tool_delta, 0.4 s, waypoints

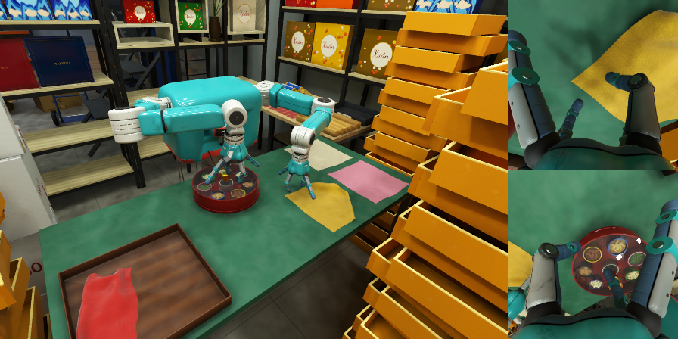R -49 487 752, 0 100 0, -59 0 81, 50, tips 0 -32 123, 96 0 108, 0 32 123, -96 0 108. L 185 602 866, 1 100 1, 82 -1 58, 50, tips 0 32 123, 96 0 109, 0 -32 123, -93 0 112. Base. Camera 648, 2 52 85, 100 -4 0

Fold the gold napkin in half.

R500500500t500500500i500500500m500500500r500500500 L499497535500500500501t500500500i501500500m500500500r497500497 B500500500
